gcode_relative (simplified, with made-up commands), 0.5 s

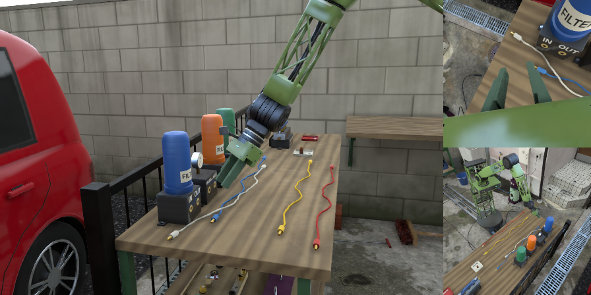R 966 285 140, 40 46 -79, 78 -62 4, 36. Base. Camera 448 1115 492, 51 -82 -24, -85 -52 -3

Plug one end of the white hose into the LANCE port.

G91 G1 X39.9 Y49.2 Z-29.0 A-7.1 B2.5 C7.0 S35.5
